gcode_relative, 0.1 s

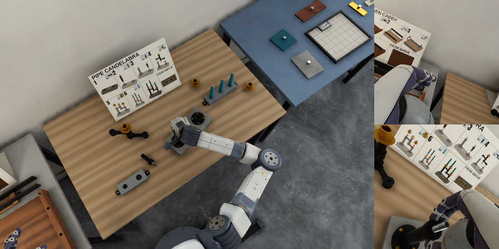R 530 -350 173, -1 0 -100, 99 -11 -1, 26, tips 14 26 124, 24 68 125, 6 66 124, -10 41 57, -21 40 52. L 458 341 350, 39 -76 -52, -89 -45 0, 96, tips 15 12 123, 21 -106 124, 4 -106 125, -13 -107 122, -28 -104 102. Base. Camera 138 -144 1435, 30 -20 -93, -59 -81 -2

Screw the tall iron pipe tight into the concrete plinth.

T1 G91 G1 X0.1 Y-0.4 Z0.0 A0.0 B-0.1 C-12.2 S11.0
T1 M100 (thumb) -0.4 -1.2 0.2
